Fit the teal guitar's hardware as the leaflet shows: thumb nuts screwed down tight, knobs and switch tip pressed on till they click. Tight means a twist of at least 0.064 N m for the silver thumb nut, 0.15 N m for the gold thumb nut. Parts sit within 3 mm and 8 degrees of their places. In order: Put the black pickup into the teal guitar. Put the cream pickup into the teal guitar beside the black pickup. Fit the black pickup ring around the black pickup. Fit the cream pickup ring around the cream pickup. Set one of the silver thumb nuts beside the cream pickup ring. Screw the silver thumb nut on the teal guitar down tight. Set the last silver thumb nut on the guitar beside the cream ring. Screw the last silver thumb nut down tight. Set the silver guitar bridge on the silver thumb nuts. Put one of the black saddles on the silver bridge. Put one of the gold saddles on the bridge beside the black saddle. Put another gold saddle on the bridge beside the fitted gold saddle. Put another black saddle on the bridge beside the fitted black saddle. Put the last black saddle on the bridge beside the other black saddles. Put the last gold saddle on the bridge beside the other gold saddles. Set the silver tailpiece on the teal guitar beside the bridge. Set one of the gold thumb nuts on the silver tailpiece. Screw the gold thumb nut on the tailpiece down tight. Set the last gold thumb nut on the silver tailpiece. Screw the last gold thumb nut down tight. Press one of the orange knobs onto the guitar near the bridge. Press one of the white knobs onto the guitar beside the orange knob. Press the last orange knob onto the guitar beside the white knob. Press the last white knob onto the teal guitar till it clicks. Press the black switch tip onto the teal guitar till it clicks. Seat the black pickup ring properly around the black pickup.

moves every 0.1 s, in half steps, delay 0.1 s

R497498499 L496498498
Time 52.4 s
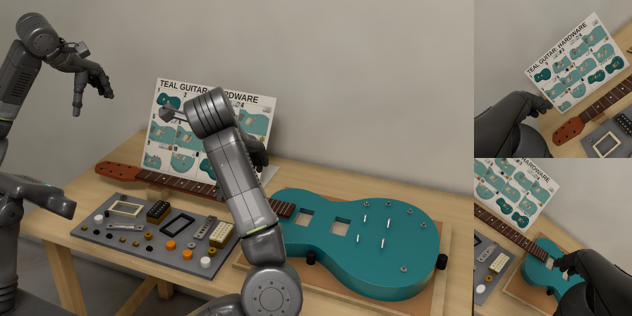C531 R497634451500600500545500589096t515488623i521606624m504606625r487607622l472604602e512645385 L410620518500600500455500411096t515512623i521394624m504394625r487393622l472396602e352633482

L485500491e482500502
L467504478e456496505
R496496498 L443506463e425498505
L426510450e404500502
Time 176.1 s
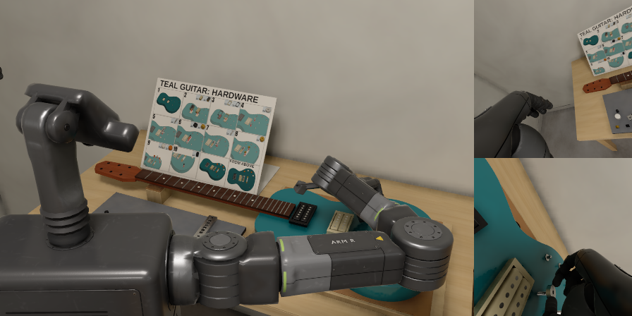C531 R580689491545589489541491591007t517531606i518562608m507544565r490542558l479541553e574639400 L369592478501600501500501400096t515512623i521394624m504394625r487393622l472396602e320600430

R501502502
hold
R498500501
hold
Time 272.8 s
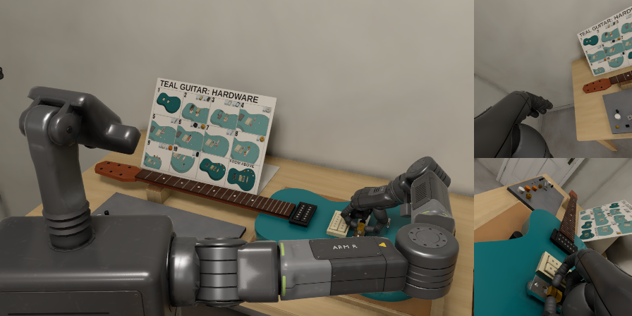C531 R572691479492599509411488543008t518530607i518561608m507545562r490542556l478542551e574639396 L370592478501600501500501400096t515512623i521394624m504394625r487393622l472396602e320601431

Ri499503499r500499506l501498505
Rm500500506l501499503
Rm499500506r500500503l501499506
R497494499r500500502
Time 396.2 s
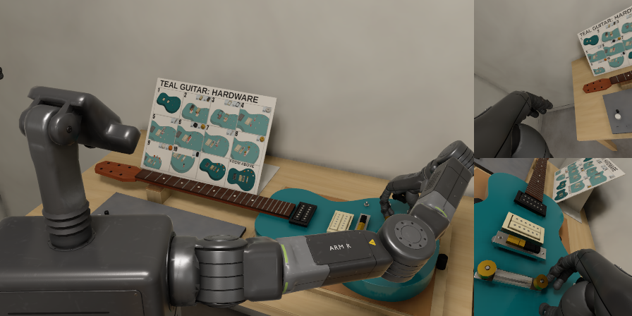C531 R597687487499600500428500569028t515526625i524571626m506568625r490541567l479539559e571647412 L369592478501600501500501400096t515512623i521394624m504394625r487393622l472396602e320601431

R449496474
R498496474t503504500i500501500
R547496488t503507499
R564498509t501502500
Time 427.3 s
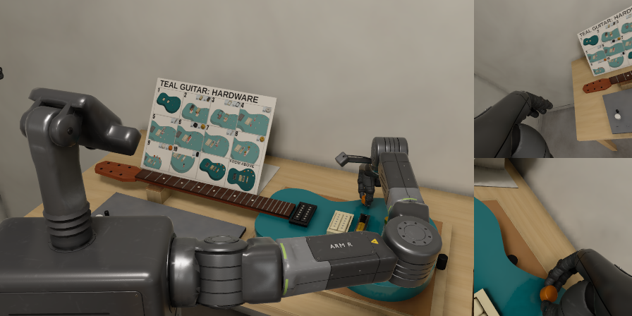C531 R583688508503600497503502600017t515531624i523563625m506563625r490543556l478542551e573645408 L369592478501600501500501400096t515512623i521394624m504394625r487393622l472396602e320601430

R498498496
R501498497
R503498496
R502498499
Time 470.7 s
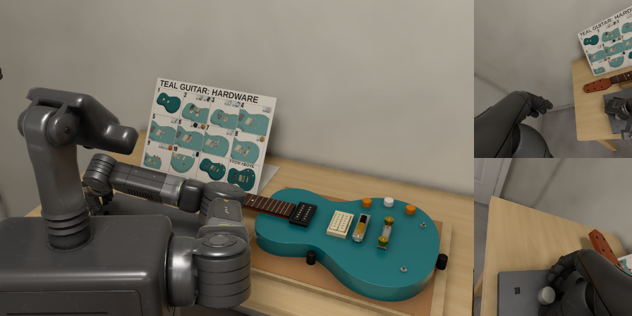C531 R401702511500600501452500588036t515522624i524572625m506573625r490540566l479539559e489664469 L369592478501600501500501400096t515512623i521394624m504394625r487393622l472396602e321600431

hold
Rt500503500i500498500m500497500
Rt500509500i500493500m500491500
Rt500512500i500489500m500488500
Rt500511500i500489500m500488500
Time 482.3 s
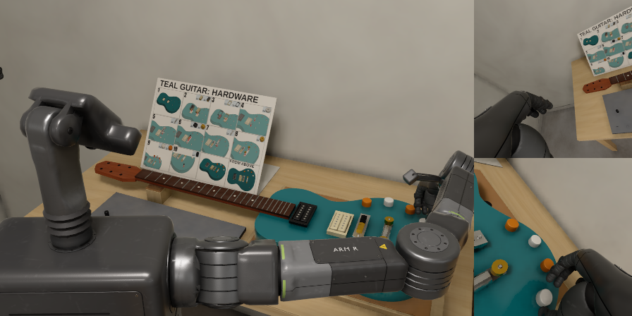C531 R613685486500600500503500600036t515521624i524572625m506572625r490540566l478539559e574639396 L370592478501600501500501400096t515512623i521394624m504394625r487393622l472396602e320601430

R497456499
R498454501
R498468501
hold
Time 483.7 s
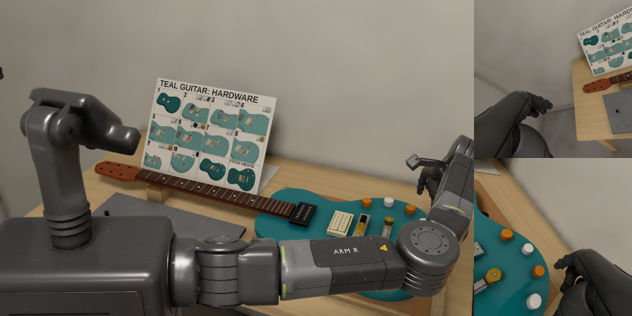C531 R613677486500600500503500600069t515490623i517605624m505543579r490540566l479539559e574639397 L370592478501600501500501400096t515512623i521394624m504394625r487393622l472396602e320601430

Ri499500500
R496498500
R477498502
R450498507t500508502i500498501
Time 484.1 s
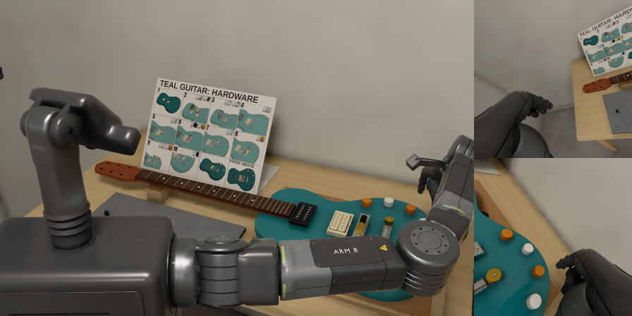C531 R613677486500600500503500600072t515488623i515606624m506543575r490540566l479539559e574638397 L370592478501600501500501400096t515512623i521394624m504394625r487393622l472396602e320601430

R421498512t500513502i500492502
R402498513500496500500t501515500i500489501
R389498514500492500500t500512496i500488501
R385500516500490500500t500510490i500488494
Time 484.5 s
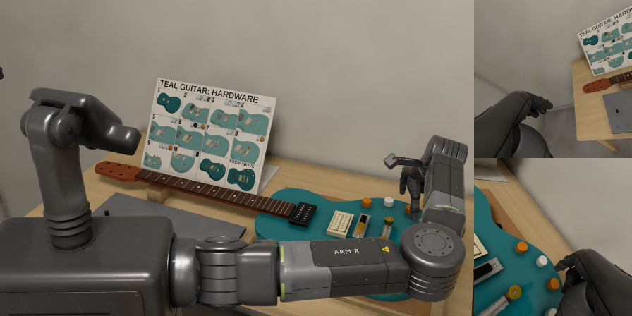C531 R599677488500600500503500600056t515500625i515598625m506543575r490540566l479539559e574636391 L369592478501600501500501400096t515512623i521394624m504394625r487393622l472396602e320601430

R384500517501488502500t501512484i500487487
R384500517501488502500t501509486i501488483
R384500517500488500500t501511491i501490488
R382500518500488500500t500510497i501490495
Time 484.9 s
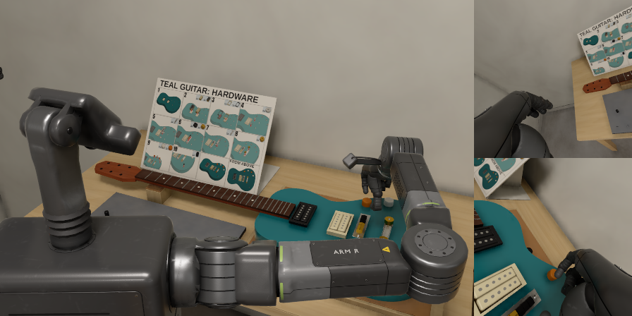C531 R579677491500600500496500600034t516513612i515582616m506543575r490540566l479539559e574634390 L369592478501600501500501400096t515512623i521394624m504394625r487393622l472396602e320600430

R382500518498486501500t500507499i501490499
R382498518500488500500t501507500i501495500
R382500518500488500500t501503500i501498500
R382500518501488502500t500497500i500498499m500500499
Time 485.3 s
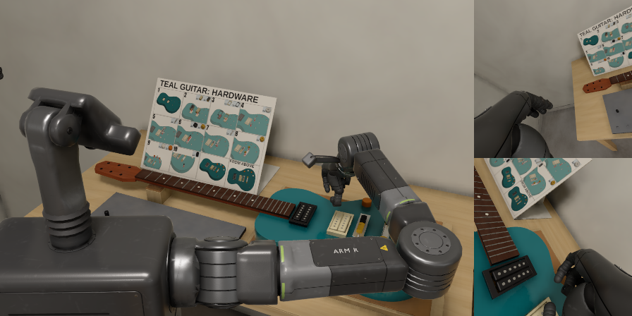C531 R556678494500600499487501599017t516524606i517569608m506543575r490540566l479539559e574638396 L369592478501600501500501400096t515512623i521394624m504394625r487393622l472396602e320600430

R384500517501486502500t500496500i500498500e491530560
R384500517500488500500t500502500i500498500e487526569
R383500515500488500500t500504500
R384500517500488500500t500502500
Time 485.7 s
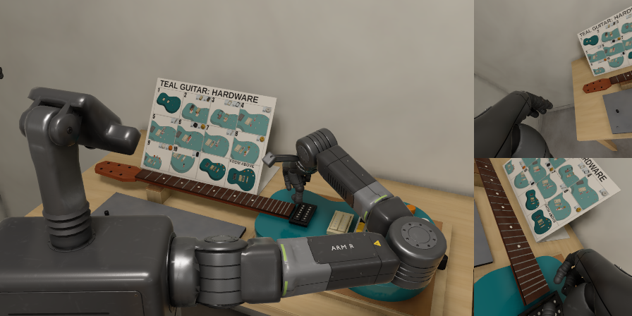C531 R529678498500600500478500597016t517524607i517567608m506543574r490540566l479539559e573644408 L369592478501600501500501400096t515512623i521394624m504394625r487393622l472396602e320600430

R384500517500486500500t500502499i501495499m500500499r500500499l500500499
R384500517500488500500t500501500i500499500m500500501r500500501l500500501
R383500515500488500500t500502499i500498499m500500501r499500500l500499500
R383500515500488500500t500500501i499502500r500500501l500500501
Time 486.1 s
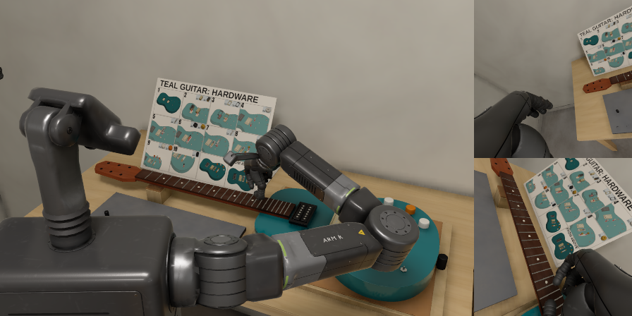C531 R506678502500600500469500595011t517528606i518564607m506543573r490540565l479539559e567650425 L369592478501600501500501400096t515512623i521394624m504394625r487393622l472396602e320600430

R384500517500488500500e442516586
R385500516500488500500
R383498515500486500500
R384500514500488500500t500500499
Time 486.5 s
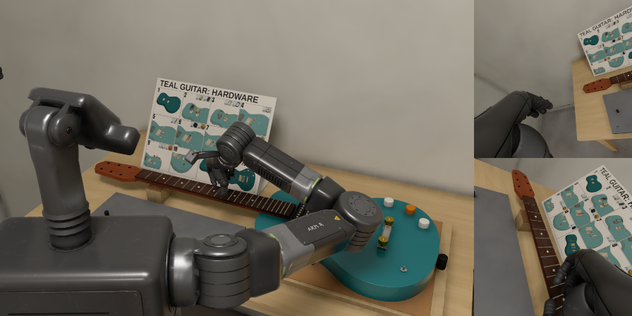C531 R482679506500600500461500592012t517528607i517566607m506543574r490540566l479539560e555654443 L369592478501600501500501400096t515512623i521394624m504394625r487393622l472396602e320600430

R384500514501488502500
R387500515503488501500
R387500515503488501500e415498557
R385500516500488500500e410494553
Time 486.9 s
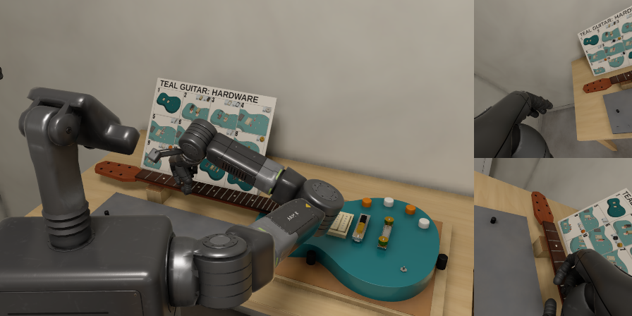C531 R458679509500600499453500588011t517528606i517566607m506543574r490540566l479539560e538656457 L369592478501600501500501400096t515512623i521394624m504394625r487393622l472396602e320600430

R385498516500488500500e406494548
R384500514501488502500e404496540
R386500513503488501500
R387500515503488501500
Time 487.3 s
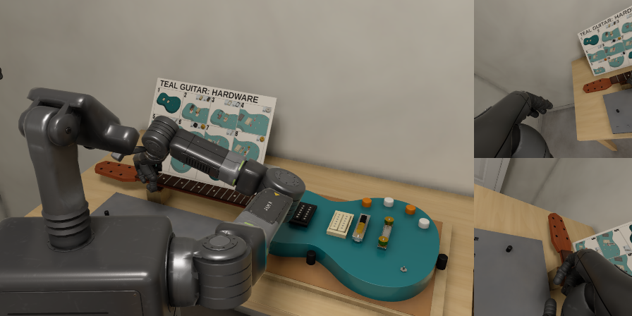C531 R434680513500600499446501584011t517528606i517566607m506543574r490540566l479539560e519655468 L369592478501600501500501400096t515512623i521394624m504394625r487393622l472396602e320601430

R389510514
R393522514501496502500
R420548510
R454570507
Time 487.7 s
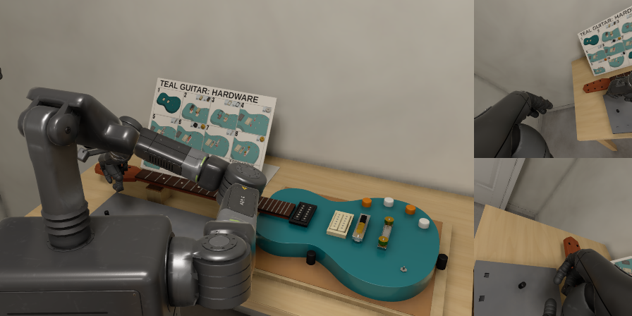C531 R411682516501600499441501581012t517528606i517566607m506543574r490540566l479539560e498654472 L369592478501600501500501400096t515512623i521394624m504394625r487393622l472396602e320600430

R484576503e488536493
R497568499e498532492
R502552499e501526493
R501538497
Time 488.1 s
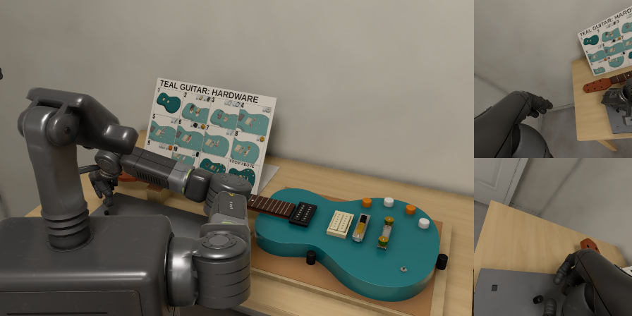C531 R405696517500600500441501581012t517528606i517566607m506543574r490540566l479539560e493661471 L369592478501600501500501400096t515512623i521394624m504394625r487393622l472396602e321600431

R501522497
hold
hold
hold
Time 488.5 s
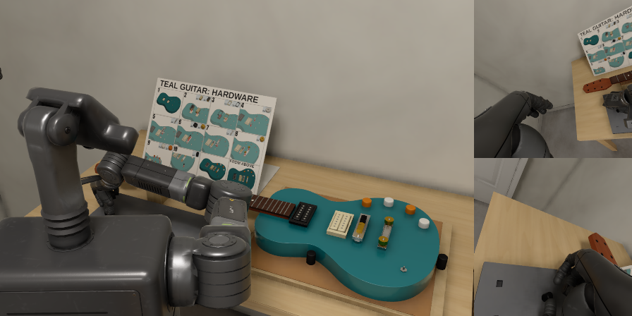C531 R405702517500600500441500581012t517528606i517566607m506543574r490540566l479539560e493664470 L369592478501600501500501400096t515512623i521394624m504394625r487393622l472396602e320600430

hold
hold
R504498498
R505498497
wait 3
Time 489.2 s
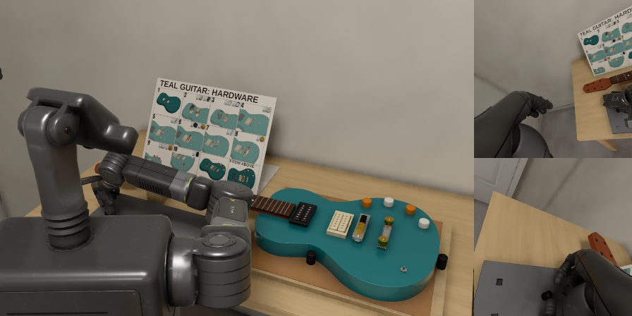C531 R405702517500600500441500581012t517528606i517566607m506543574r490540566l479539560e494664470 L369592478501600501500501400096t515512623i521394624m504394625r487393622l472396602e321600430

R504500498
R506504499
R506512499
R504518498
R501516497
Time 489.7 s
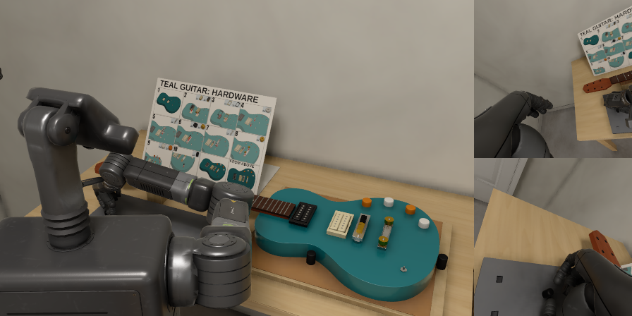C531 R406704517500600500441500581012t517528606i517566607m506543574r490540566l479539560e494665469 L369592478501600501500501400096t515512623i521394624m504394625r487393622l472396602e321600430

R499512498
R502506499
hold
hold
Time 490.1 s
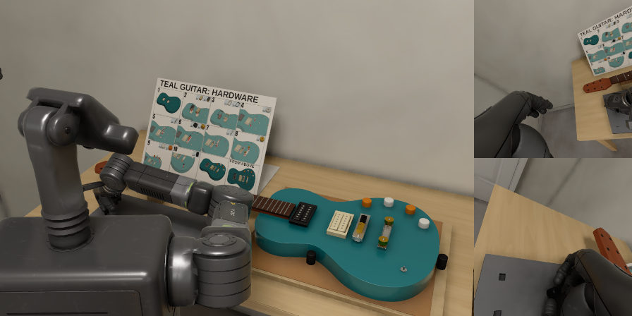C531 R405707517500600500441500581012t517528606i517566607m506543574r490540566l479539560e494666469 L369592478501600501500501400096t515512623i521394624m504394625r487393622l472396602e321600430

R501498497
Rt500505500i500496500
hold
Ri500496500
Ri500495500
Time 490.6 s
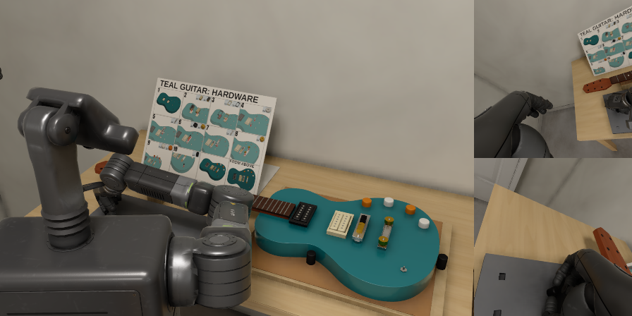C531 R406707517500600500441500581007t517531606i518563607m506543574r490540566l479539560e494666469 L369592478501600501500501400096t515512623i521394624m504394625r487393622l472396602e321600430

Rt500501500
Rt500501500i500495500
Rt500503500i500495500
Rt500502500i500500501
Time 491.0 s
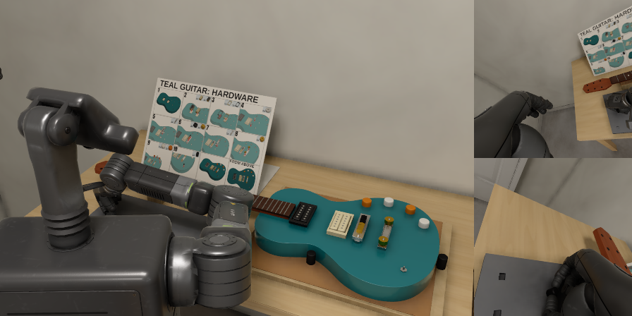C531 R406707517500600500441500581002t517533606i518558608m506543574r490540566l479539560e494666469 L369592478501600501500501400096t515512623i521394624m504394625r487393622l472396602e321600430

Rt501501499i501499499m500500499r500500499l500500499
Rt501503498i501496497m500500497r500500497l500500497
R502496499t501504498l501500497
R502490499i501494497m500500497r500500497
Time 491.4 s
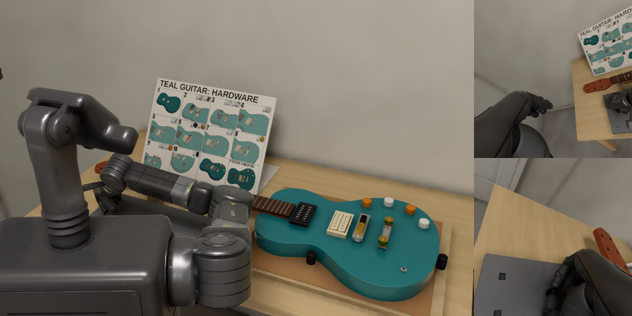C531 R406707517500600500441500581001t518534606i519558608m506543573r490540565l478539559e494666469 L369592478501600501500501400096t515512623i521394624m504394625r487393622l472396602e321600430

R502484499t501505498m500500497r500500497l501501498
R501480497m500500497r500500497l501500498
R501476497t500505498m500500497r500500497l500500498
R501472497m500500497r500500497l500500498
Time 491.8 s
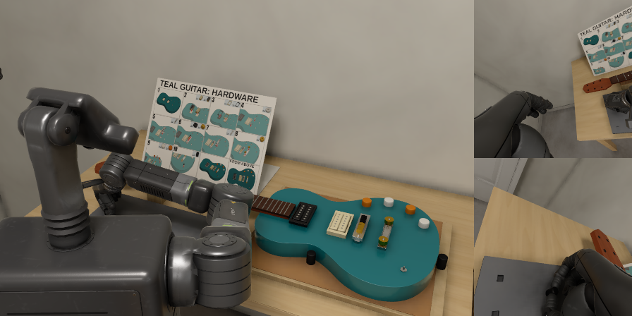C531 R406705517500600500441500581000t518535606i519557607m506543569r490540562l479540556e494665469 L369592478501600501500501400096t515512623i521394624m504394625r487393622l472396602e321600430

R502476499
Rm500500497r500501497l500501498
hold
hold
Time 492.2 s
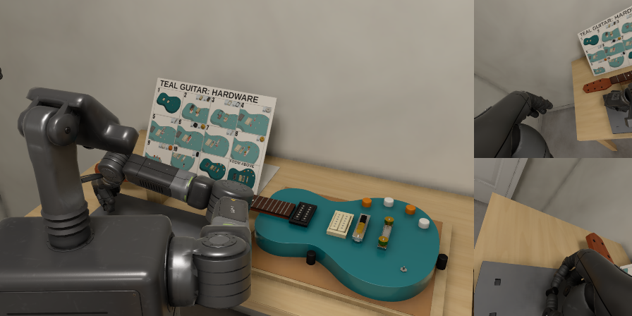C531 R406701517500600500441500581000t517535606i519557608m507543566r491540559l479540553e494664470 L369592478501600501500501400096t515512623i521394624m504394625r487393622l472396602e321600430

R503474496m500501498r499501499l500501499
R503448496
R509420496e503456512
R521412492t501505498m500501499r500501499l500501499e512450512
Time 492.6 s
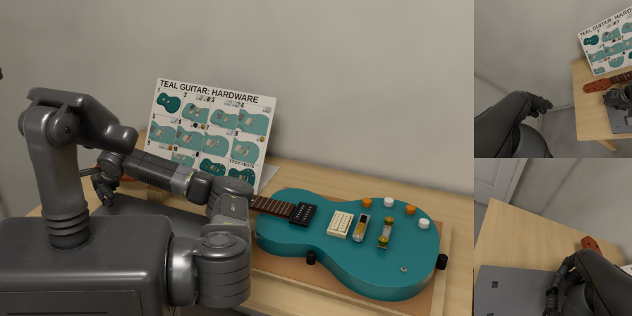C531 R406696517500600500441500581001t517535606i519557608m507544563r490542557l478541552e494662470 L369592478501600501500501400096t515512623i521394624m504394625r487393622l472396602e321600430

R551422482
R579442470
R600470462
R605486460
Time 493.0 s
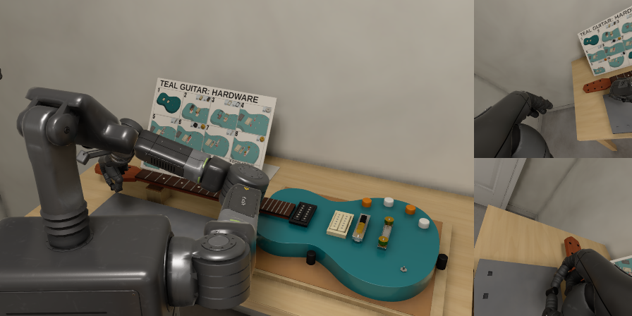C531 R417680513500600500441499581001t518535606i519557608m506545562r490542556l478542551e502655471 L369592478501600501500501400096t515512623i521394624m504394625r487393622l472396602e320600430

R607498459
R607500459
R609500458e603504456
R610500457e602498448
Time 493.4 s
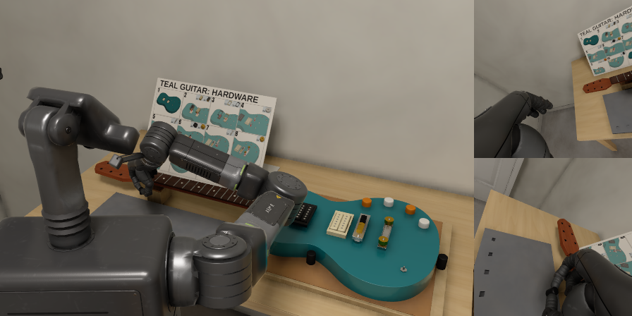C531 R435680506500600501441499581001t518535606i519557608m506545562r490542556l478542551e522657466 L369592478501600501500501400096t515512623i521394624m504394625r487393622l472396602e320600430

R609500458
R609500458
R609500458
R607498459
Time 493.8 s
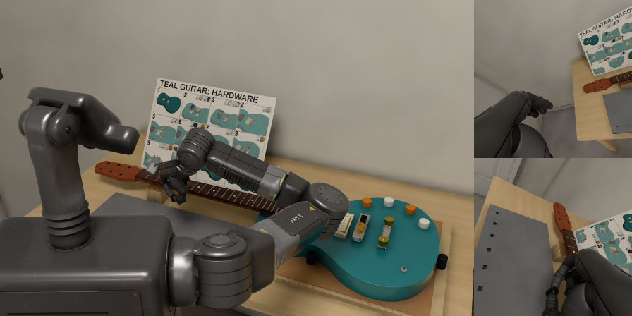C531 R457680498500600500441499581001t518535606i519557608m506545562r490542556l478542551e543657454 L369592478501600501500501400096t515512623i521394624m504394625r487393622l472396602e320600430

R607498459500500500500
R607500459
R605498460
R604498458
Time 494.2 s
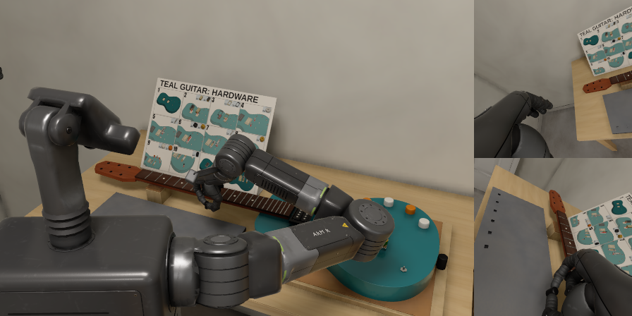C531 R482680489500600501441499581001t518535606i519557608m506545562r490542556l478542551e560655435 L369592478501600501500501400096t515512623i521394624m504394625r487393622l472396602e320600430

R604498458
R605498460
R605498460
R605498460
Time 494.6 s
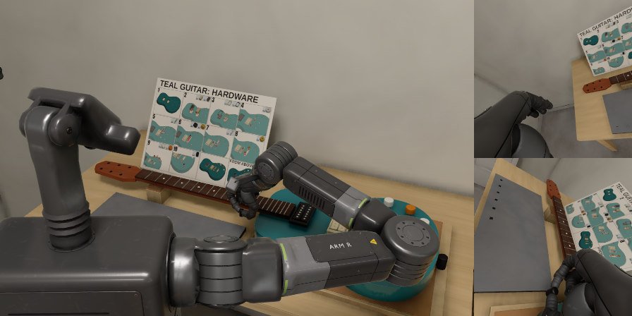C531 R501680481500600501441499581001t518535606i519557608m506545562r490542556l478542551e572646410 L369592478501600501500501400096t515512623i521394624m504394625r487393622l472396602e320600430

R608498461
R606498462e496438393
R606500462e489452405
R603498461
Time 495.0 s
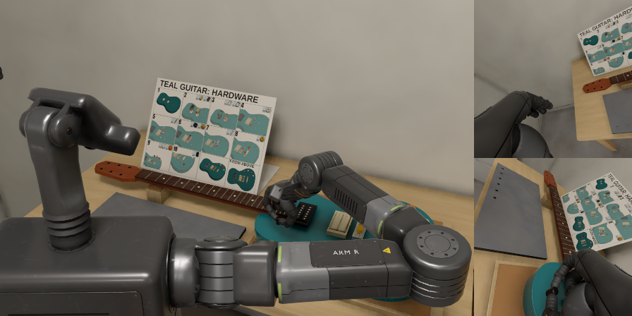C531 R525680472499600501441499581001t518535606i519557608m506545562r490542556l478542551e574632386 L369592478501600501500501400096t515512623i521394624m504394625r487393622l472396602e320601430

R603498461
R604498462
R604500462
R604500462
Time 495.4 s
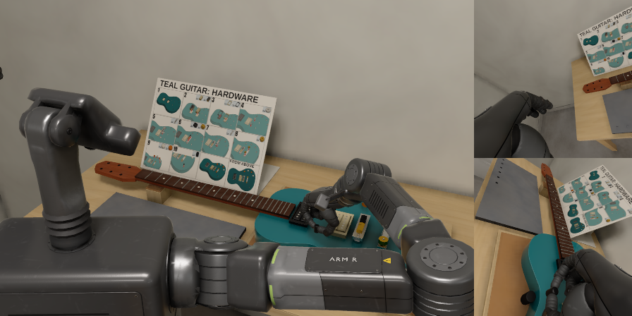C531 R546680464499600501441499581001t518535606i519557608m506545562r490542556l478542551e571625371 L369592478501600501500501400096t515512623i521394624m504394625r487393622l472396602e320601430

R605498460
R606498462
R602498463
R600500464
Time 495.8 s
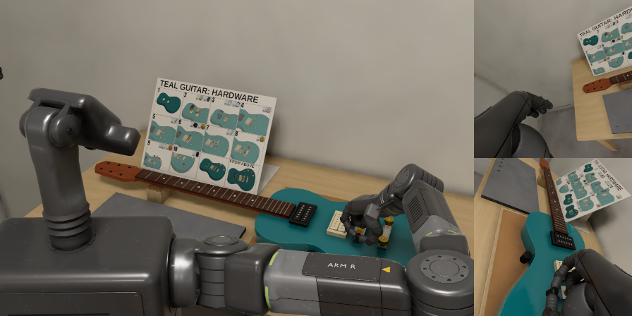C531 R568680456499600501441499581001t518535606i519557608m506545562r490542556l478542551e568625364 L369592478501600501500501400096t515512623i521394624m504394625r487393622l472396602e320601430

R594504465
R584510468
R562520476
R541532484
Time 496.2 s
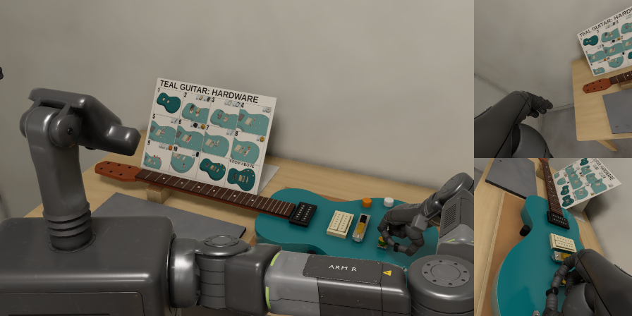C531 R587681449499600501441499581001t518535606i519557608m506545562r490542556l478542551e569627363 L370591478501600501500501400096t515512623i521394624m504394625r487393622l472396602e320601430

R520536495
R506530499
R501516502
R498506501
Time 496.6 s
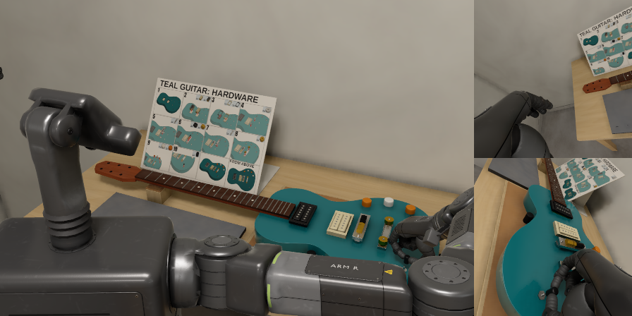C531 R591688447499600500441499581001t518535606i519557608m506545562r490542556l478542551e569628365 L370592478501600501500501400096t515512623i521394624m504394625r487393622l472396602e320601430

hold
hold
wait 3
R495498503
hold
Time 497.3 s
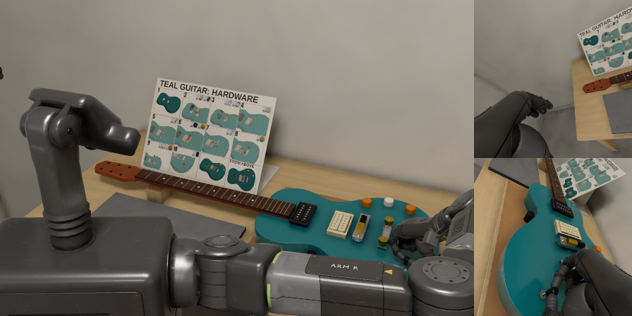C531 R591689448500600500441499581001t518535606i519557608m506545562r490542556l478542551e569628365 L369592478501600501500501400096t515512623i521394624m504394625r487393622l472396602e320601430

hold
hold
R499502503503500501500
R498506505504500503500
R497508504504500503500
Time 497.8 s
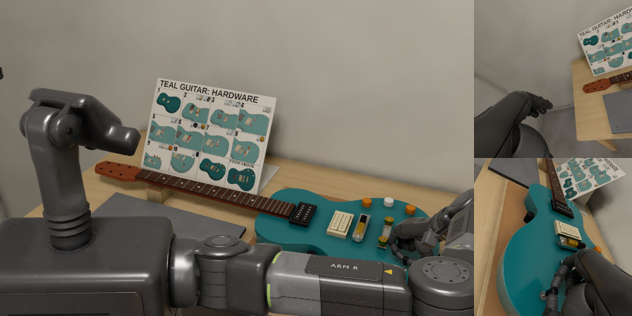C531 R591689448499600501441499581001t518535606i519557608m506545562r490542556l478542551e569628365 L370591478501600501500501400096t515512623i521394624m504394625r487393622l472396602e320601430

R496508502
R498508501
R498508501
R498506501
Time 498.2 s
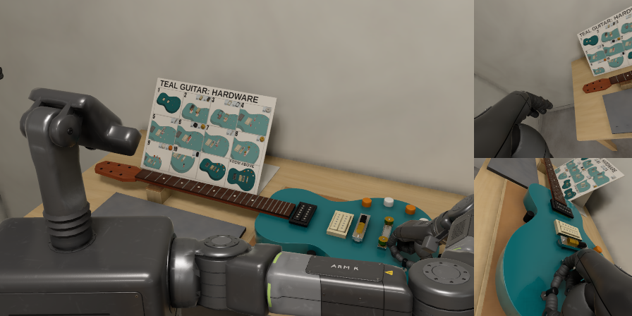C531 R591691448498600503441497581001t518535606i519557608m506545562r490542556l478542551e570629365 L370591478501600501500501400096t515512623i521394624m504394625r487393622l472396602e320601430

hold
hold
hold
R498504501t501507497i501492496m500500501r500501500l500499500
